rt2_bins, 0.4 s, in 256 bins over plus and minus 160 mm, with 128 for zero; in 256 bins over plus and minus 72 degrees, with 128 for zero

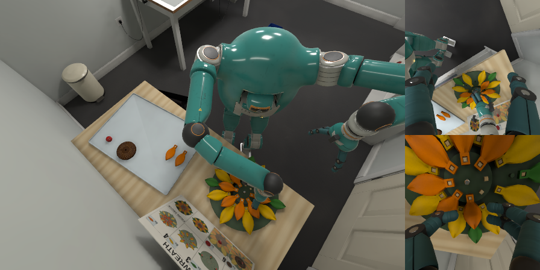R 509 30 841, 0 0 -100, -97 25 0, 46, tips 0 -32 130, 12 31 131, -12 31 131. L 359 224 1059, 0 1 -100, 93 36 0, 126, tips 0 75 145, 12 -74 147, -12 -74 147. Base. Camera 651 -150 1711, -42 -10 -90, -13 99 -5

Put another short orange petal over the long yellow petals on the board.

0 96 41 132 128 128 83 163 128 128 128 128 128 128 128 128 128 128 128 128 128 128 128 0 128 128 128 128 128 128 128 128 128 128 128 128
